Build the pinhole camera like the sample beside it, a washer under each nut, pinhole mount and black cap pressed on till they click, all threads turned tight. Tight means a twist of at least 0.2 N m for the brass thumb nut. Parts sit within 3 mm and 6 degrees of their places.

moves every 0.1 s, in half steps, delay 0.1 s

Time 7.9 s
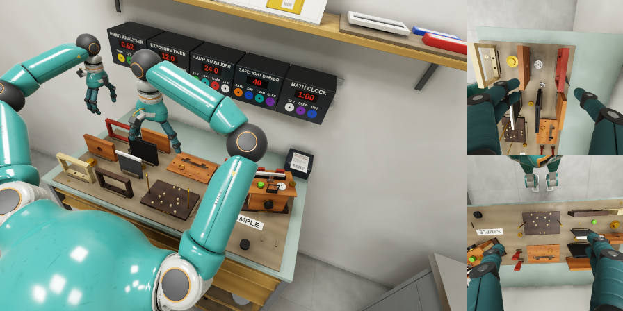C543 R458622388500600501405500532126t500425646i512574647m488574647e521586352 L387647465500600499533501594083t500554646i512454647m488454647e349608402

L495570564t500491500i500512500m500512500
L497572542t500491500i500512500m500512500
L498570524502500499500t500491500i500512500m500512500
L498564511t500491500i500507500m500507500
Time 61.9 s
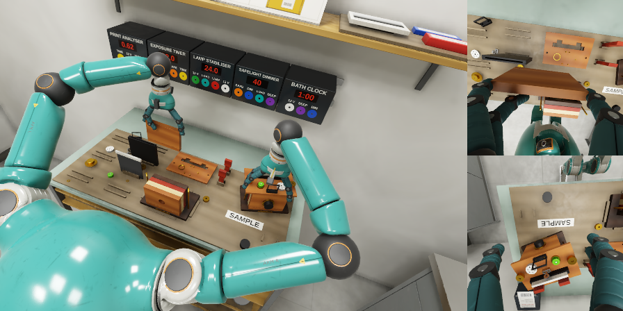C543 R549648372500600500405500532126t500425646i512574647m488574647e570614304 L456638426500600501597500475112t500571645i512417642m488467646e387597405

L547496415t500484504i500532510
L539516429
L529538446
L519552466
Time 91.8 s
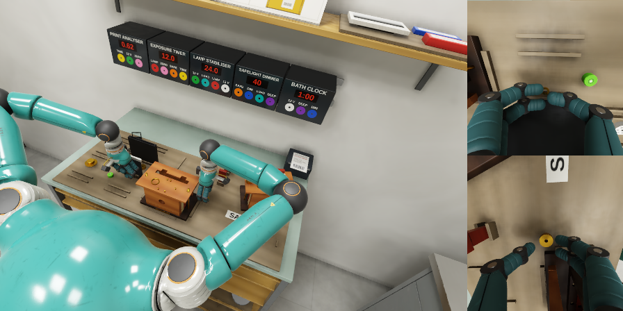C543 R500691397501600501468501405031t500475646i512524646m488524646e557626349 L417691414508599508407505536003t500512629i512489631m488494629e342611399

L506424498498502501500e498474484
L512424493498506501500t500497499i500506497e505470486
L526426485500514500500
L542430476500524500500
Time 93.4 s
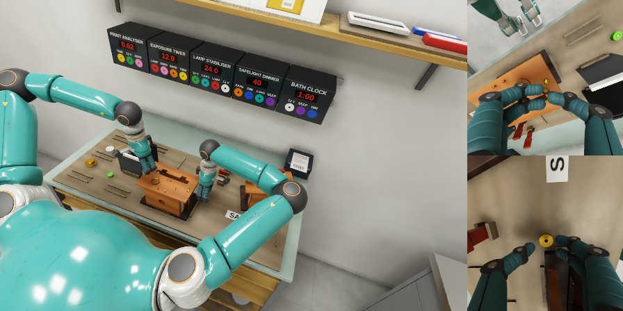C543 R500691397501600501468501405031t500475646i512524646m488524646e557626349 L445663397511599502438505578003t500512630i512490631m488494629e365596401

R500532500 L501526502
R500524500501500502500 L502512503
L499504498
R500504500 L496502498
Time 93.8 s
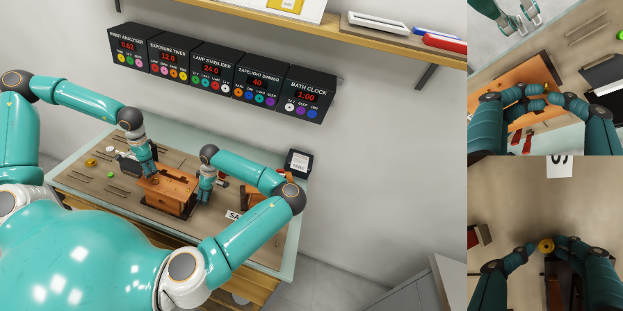C543 R500697397501600501468501405031t500475646i512524646m488524646e558629349 L446668398511599502438505578003t500512630i512490631m488494629e366598403

L498500501
L502500503
L500500500
L498502497
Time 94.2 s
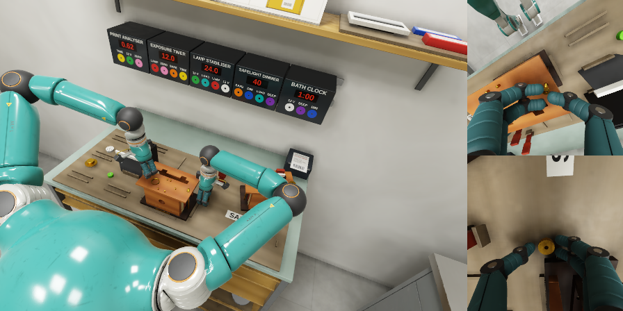C543 R500698397501600502468502405031t500475646i512524646m488524646e558630349 L445668397511599502438505578003t500512630i512490631m488494629e366598403

L499502498
Rm500500501 L502500503
L501500502
L498502497
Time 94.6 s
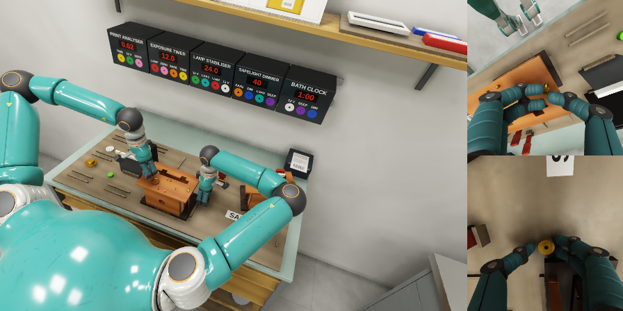C543 R500698397501600502468502405031t500475646i512524646m488524646e558630349 L445668397511599502438505578003t500512630i512490631m488494629e366598403

L499502498
L501500502
hold
L499502498
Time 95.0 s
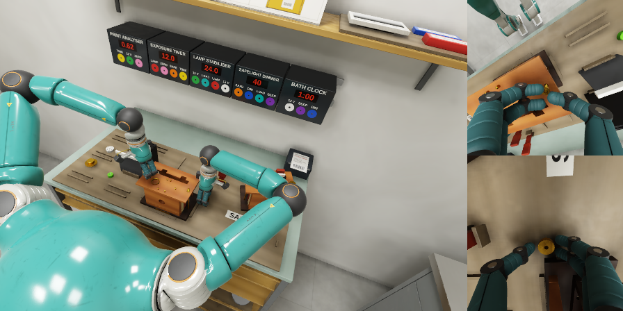C543 R500698397501600502468502405031t500475646i512524646m488524647e558630349 L445668397511599502438505578003t500512630i512490631m488494629e366598403

L499502498
Rm500499499 L501502502
L501502502
L500502500
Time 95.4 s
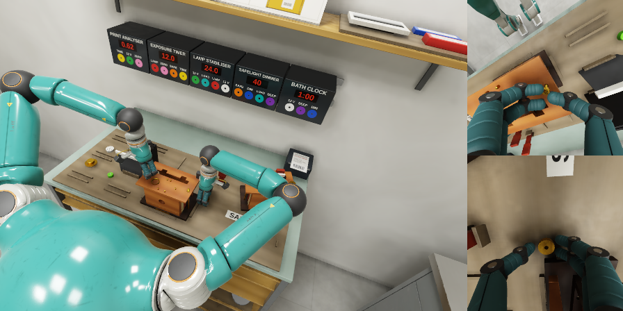C543 R500698397501600502468502405031t500475646i512524646m488523647e558630349 L445669397511599502438505578003t500512630i512490631m488494629e366598403

L499504498
L500508500
L500510500
Rm500501500 L500510500
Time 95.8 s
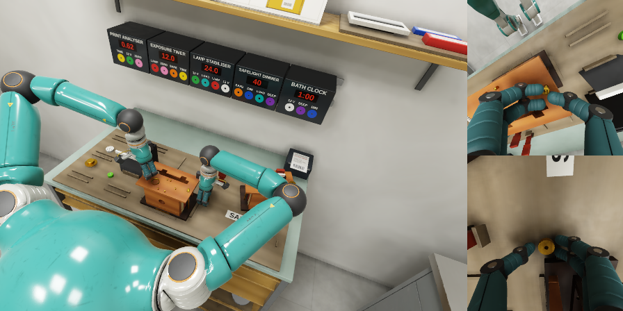C543 R500698397501600502468502405031t500475646i512524646m488523646e558630349 L445670397511599502438505578003t500512630i512490631m488494629e366598403

L500506500
hold
hold
Rt500505499i500497500m500497500 Lt500498499i500504498
Rt500506499i500496500m500496500 Lt500499500i500501499
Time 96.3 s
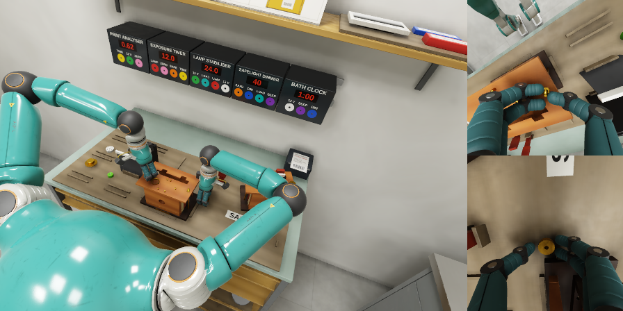C543 R500698397501600502468502405031t500475646i512524646m488523646e558630349 L445671397511599502438505578003t500512630i512490631m488494629e366599404

Rt500506500 Lt500501500i500499500m500499500
Rt500504500i500496500m500496500 Lt500502500i500497500m500497500
Rt500503500i500496500m500496500 Lt500504500i500496500m500496500
Rt500502500i500496500m500496500 Lt500505500i500494500m500492501
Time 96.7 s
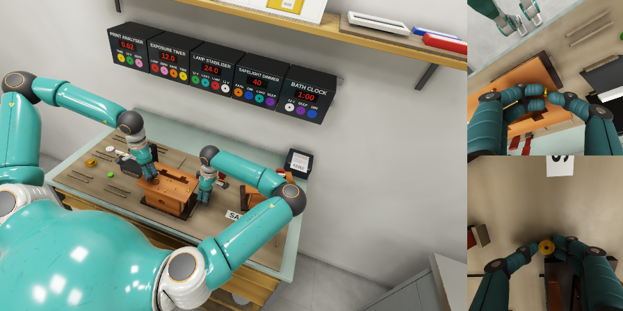C543 R500698397501600502468502405022t500481645i512520646m488520646e558630349 L445671397511599502438505578004t500513630i512489631m488493629e366599404

Rt500503499i500499500m500499500 Li500496500m500493501
Rt500506498i500497499m500497499
Rt500510496i500495498m500495498 Lt500500499
Rt500508497
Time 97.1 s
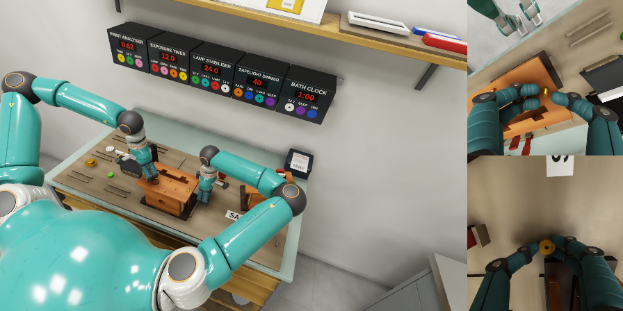C543 R500697397501600502469502405019t500483645i512518647m488518647e558630349 L445671397511599502438505578015t500517630i512484631m488486630e366599403

R500496500t500508497i500493498m500493498 L500498500m500499500
R500474500 L500484500
R500446500 L500468500
R500426500m500494498 L499462498e495482486
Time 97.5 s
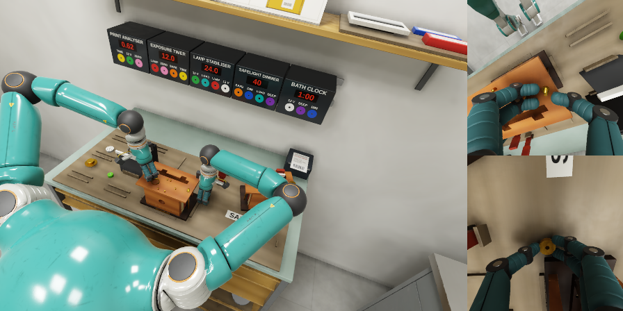C543 R500696397500600501468502405017t500484645i512518646m488518646e558629349 L445670397511599502438505578016t500517629i512484631m488484630e366599403

R500418500 L499468498
R500416500t500509497i500492497e491456492 L500480500
R500416500t500510497m500492498
R500414500t500511496i500490497m500491497
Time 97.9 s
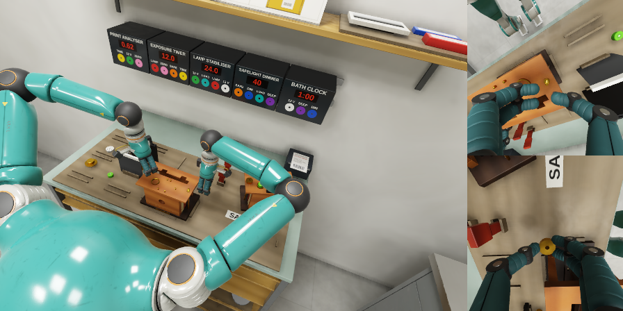C543 R500679397501600502468502405017t500484645i512518646m488518646e557621347 L445663397511599502438505578016t500517629i512484631m488484630e365596401

R498416497500496500500t500512496
R491416492500484500500
R481422484499470498500e483466500
R472446479499456498500e485476504
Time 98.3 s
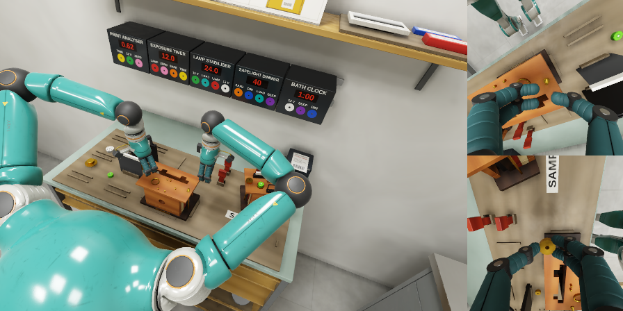C543 R499660396500600502473502404016t500484645i512518646m488518646e555614346 L445663397511599502438505578016t500517629i512484631m488484630e365596401

R467474472499448498500e489488506
R464496469500442500500e492498509
R462506469500440500500t500509496i500491497m500493497e494502509
R462510469500440500500t500507497i500493497m500494498
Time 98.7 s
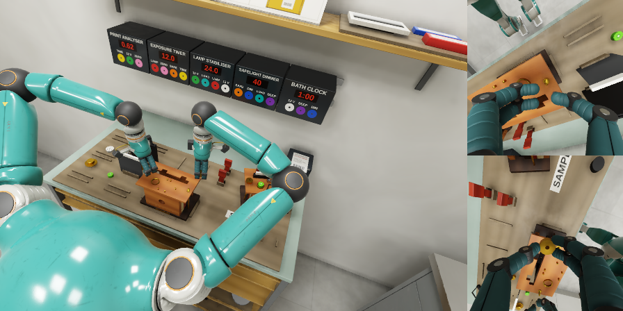C543 R493653390501600502510502400016t500484645i512518646m488518646e552610347 L445663397511599502438505578016t500517629i512484631m488484630e365596401

R462512469497442500500
R463512470497442500500
R466514471500446500500t500508497
R477528480500464500500e497510510
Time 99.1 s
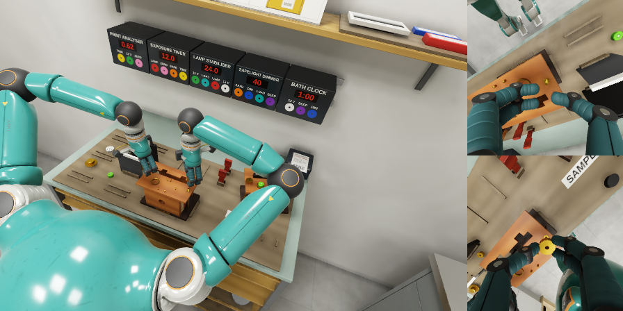C543 R484655384501600501552500414017t500484645i512518646m488518646e550612351 L445663397511599502438505578016t500517629i512484631m488484630e365596401

R488540491500482500500
R498530497
hold
hold
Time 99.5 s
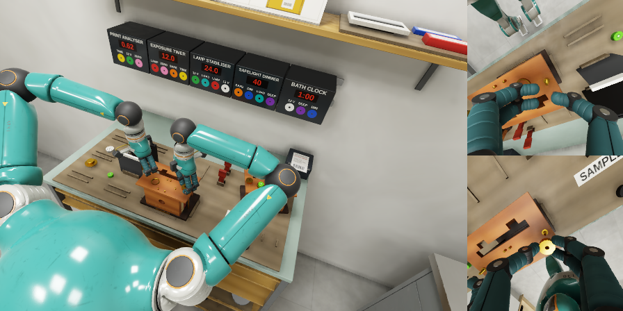C543 R481662381501600501566500425017t500484645i512518646m488518646e550615353 L445663397511599502438505578016t500517629i512484631m488484630e365596401

hold
Lt500504503i500496502m500496503
Lt500523511i500477511m500477512
Lt500555511i500445512m500445512
Lt500574497i500425498m500425498
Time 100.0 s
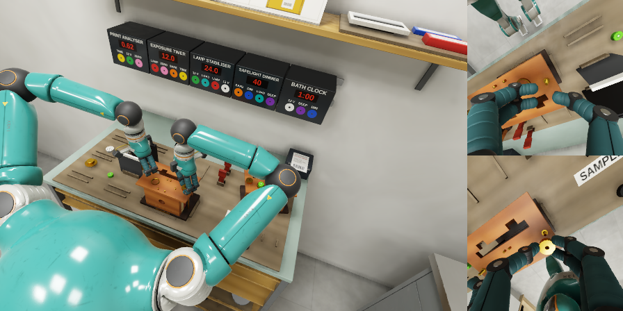C543 R481662381501600501566501425017t500484645i512518646m488518646e550615353 L445663397511599502438505578026t500522633i512479635m488479635e365596401

Lt500564486i500435486m500435486
hold
Lt500515490i500484490m500484490
hold
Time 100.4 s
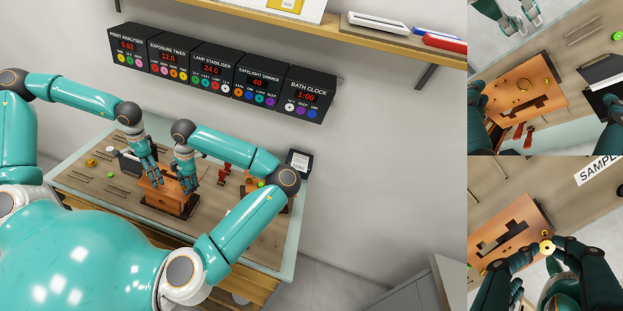C543 R481662381501600501566501425017t500484645i512518646m488518646e550615353 L445663397511599502438505578126t500598630i512403632m488403632e365596401

hold
R507502510 L498478507500510500500t500492507i500511507m500511507
R514506519 L495460514501522502500t500488510i500513509m500513509
R511508514 L490470527501544502500t500488510i500513508m500513508
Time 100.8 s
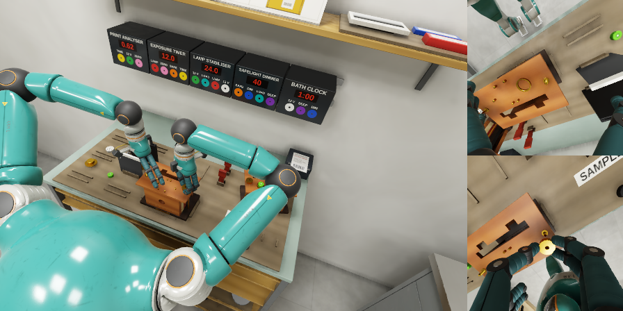C543 R482662381501600501566501425017t500484645i512518646m488518646e550615352 L445662398511599502440505580126t500601627i512400630m488399630e365596401

R504506505 L487490540500564503500t500487510i500510507m500510507
R498506501 L483500548502574503500t500494504i500508505m500508505
R500506500 L483502548502576503500t500494504i500506504m500506504e494522512
R500506500 L483504548502578503500t500496502e497522512
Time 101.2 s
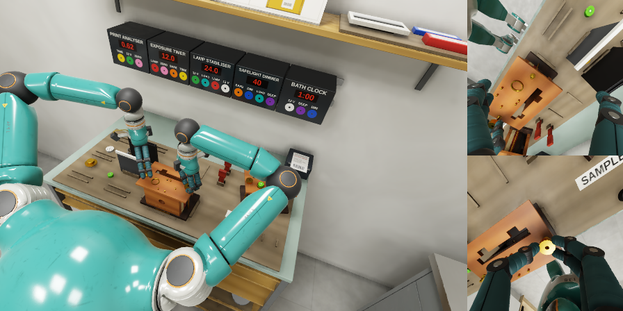C543 R483663383501600501566501425017t500484645i512518646m488518646e551616353 L442658405509600499478503597126t500586639i512414640m488414640e363600403

R500508500 L485502546502578503500t500493504i500505502m500505502e500522513
R500510500 L483502548502576503500t500499500i500502501m500502501e502522513
R500510500 L483502548502576503500t500495502i500505503m500505503e504518512
R500506500 L485502546504578502500t500502499i500499500m500499500e503518510
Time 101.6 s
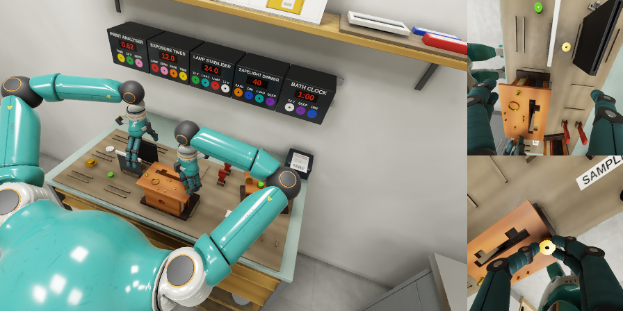C543 R483665383501600501566500425017t500484645i512518646m488518646e551617353 L438658415505600496534502594126t500581642i512419642m488419642e362605406

Rt500509497i500493498 L485502546503578500500e503518510
L483504548503576500500t500503499e502518509
Rt500510496i500492498m500493498 L483502548504576499500
Rt500508497i500493498m500494498 L485504546504578499500
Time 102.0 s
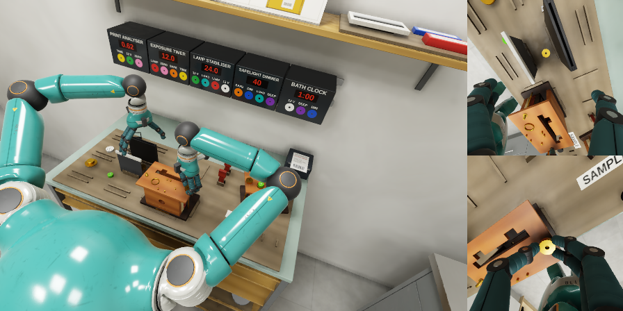C543 R483666383501600501566500425017t500484645i512518646m488518646e551618353 L435659426502600496579501561126t500582641i512419643m488419642e363608408

Rt500509496i500492498m500493498 L485500546504578499500
Rt500510496m500492498 L482502546504578499500
Rt500512495i500490497m500491497 L482502546504576499500e498510504
L483506545504574499500e501508504
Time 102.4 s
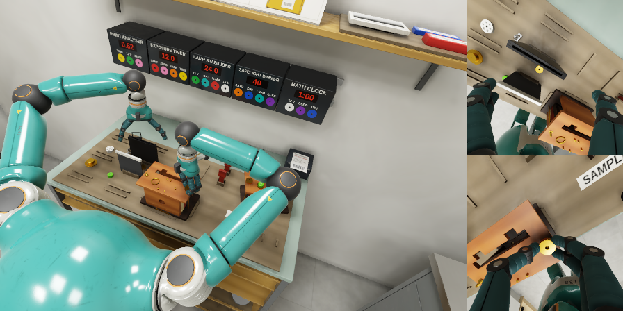C543 R483666383501600501566501425017t500484645i512518646m488517646e551618353 L431659436500600498600500508126t500583641i512419642m488418642e363613410

L487510542504570499500
Rt500510497i500492498m500493498 L490526527503548500500
Rt500511495i500491497m500492497 L495538514502522499500
Rt500512495 L498530504500506500500
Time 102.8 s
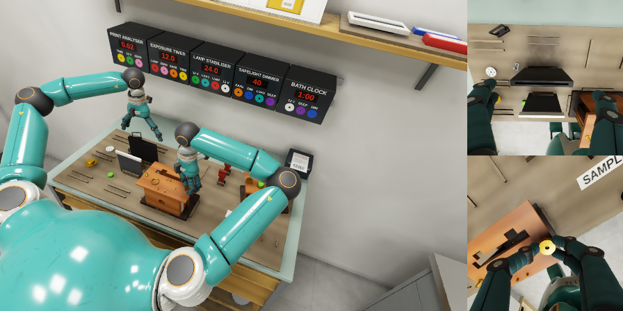C543 R483666383501600501566500425016t500484645i512518646m488517646e551617353 L428662444500600500593500462126t500583641i512419642m488418642e363615411

hold
Ri500490497
hold
L500502500
L500516500
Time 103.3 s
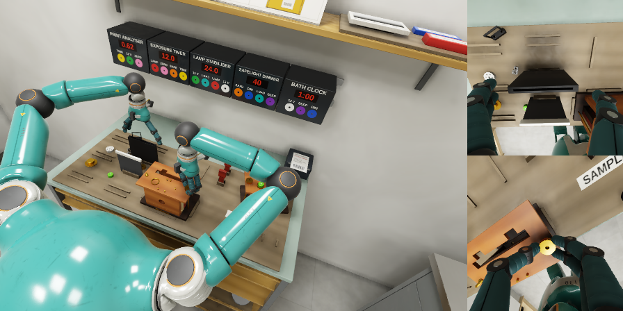C543 R483666383501600501566500425016t500484645i512518646m488517646e551617353 L428666445500600500592500460126t500583641i512419642m488418642e362617411

L499530498
L499532498
L500524500
L500514500
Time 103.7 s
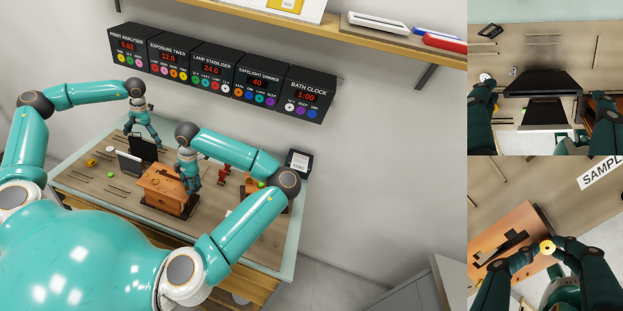C543 R483666383501600501566500425016t500484645i512518646m488517646e551617353 L428671444500600500592500460126t500583641i512419642m488418642e361619412

L500504500
hold
hold
Rt500506498i500495499m500496499 Lt500490504i500509504m500509504
Rt500499500i500499500m500499500 Lt500487504i500512504m500512504
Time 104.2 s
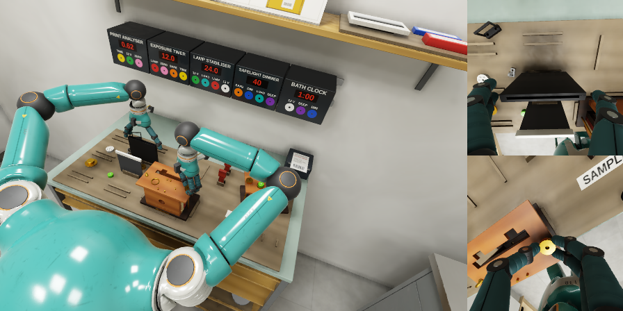C543 R483666383501600501566500425016t500484645i512518646m488517646e551617353 L428672444500600500592500460126t500583641i512419642m488418642e361620412

Rt500498500i500501500m500501500 Lt500488504i500512504m500512504
Rt500497500i500503500m500503500 Lt500495502i500509502m500504502
Rt500497500i500504500m500504500 Lt500506498i500513500
Lt500511496i500512500
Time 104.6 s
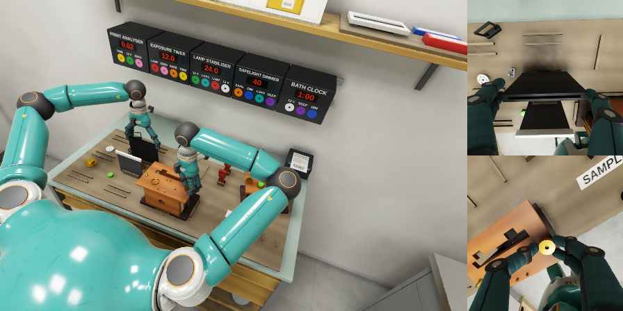C543 R483666383501600501566500425020t500482645i512519646m488519646e551617353 L428672444500600500592500460126t500572645i512431647m488427645e361620412

Rt500497500m500501500 Li500511500m500502501
Rt500497500m500501500 Li500512500
R500500500 Lt500502499i500512500
Rt500498500 Li500512500
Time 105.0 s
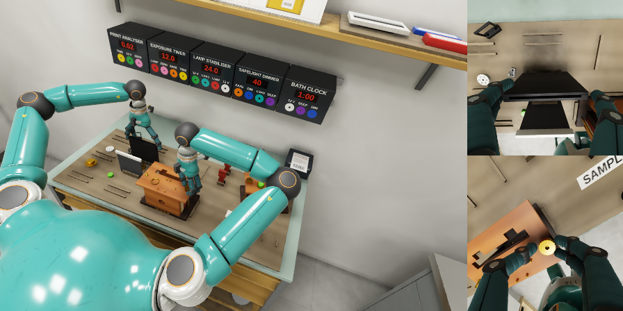C543 R483666383501600501566500425027t500478645i512522647m488522646e551618353 L428672444500600500592500460126t500582641i512445647m488427646e361620412

Lt500485506i500501500m500505501
Lt500477508i500504501m500512503
Lt500470508i500509500m500518504
Lt500476505i500511500m500519504
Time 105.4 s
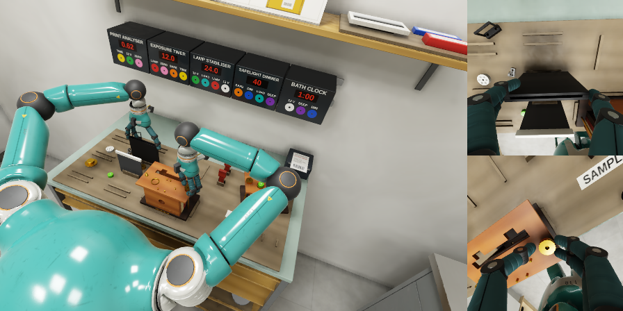C543 R483666383501600501566500425029t500477645i512522647m488522646e551618353 L428672444500600500592500460115t500574645i512453647m488430647e361620412

R500486500 L498486501t500478503i500510499m500524504
R503462500500502500500 L498460501i500506499m500527504
R520446497500512500500 L503434498m500529505
R548446491500530500500 L507420492t500482503m500528506
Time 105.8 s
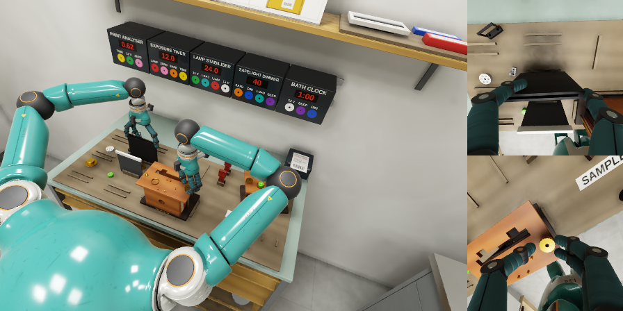C543 R483662384501600501565501424029t500476645i512522647m488522646e551616352 L428669445500600500592500460105t500567646i512465646m488426645e362619412

R573456488500548500500e541480437 L515418484e520460490
R589474486500560500500e548488424 L527420472
R597486483500564500500e549500421 L542428459t500482503m500530506
R600492483500566500500e545504419 L554438445
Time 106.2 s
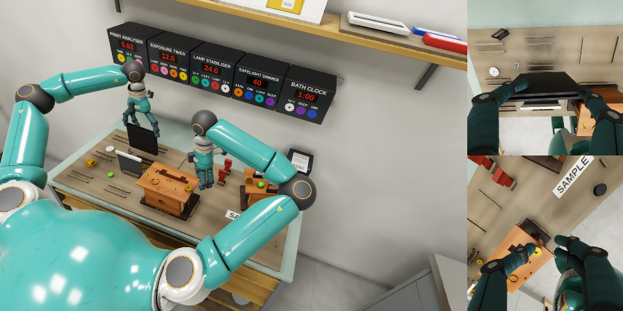C543 R497653381501600502538501408029t500476645i512522647m488522646e558612340 L431652441500600500592500460105t500568646i512466646m488426645e366611410

R598492484500566500500 L564448435
R598490484500566500500 L571458427
R598490484499566498500 L574464425
R599490486499564498500 L574464425
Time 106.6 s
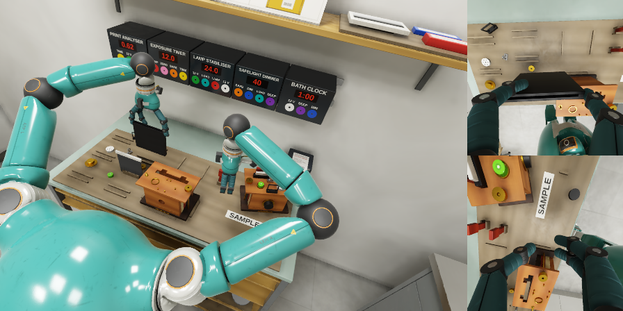C543 R519651378500600501490501401029t500476645i512522647m488522646e567614323 L444640428500600500592500460105t500568646i512466646m488426645e376604409

R596490486500564500500 L572464426500500500500
R595490484500564500500 L574464425
R583490488500556500500 L567478430e560472477
R566492491499542498500 L557502440t500483503m500531506
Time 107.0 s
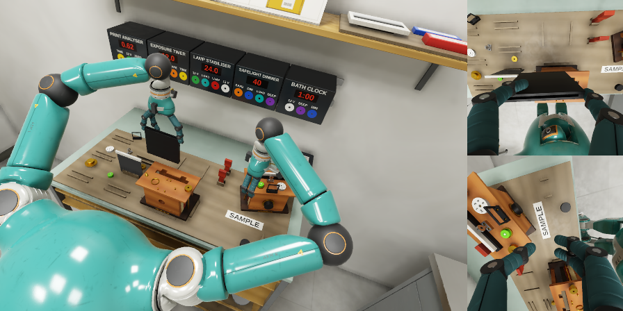C543 R540649375500600501445501417029t500476645i512522647m488522646e570616310 L460633412500600500592500460105t500568646i512466646m488426645e390598405

R541496495500526497500 L539526461
R516498498500512497500 L518540481
L504536495m500532506
L500518500
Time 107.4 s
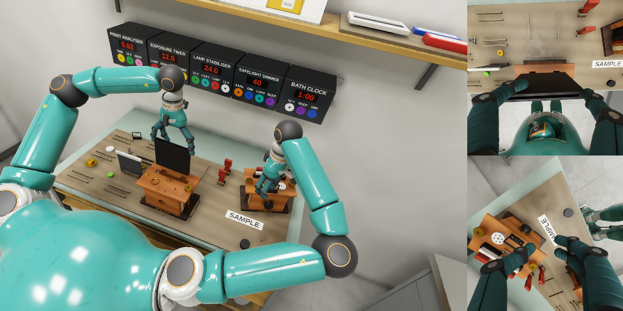C543 R550648373501600501427501431029t500476645i512522647m488522646e571617306 L469637403500600500592500460105t500568646i512466646m488427645e397597404

hold
hold
hold
L493504488499500498500
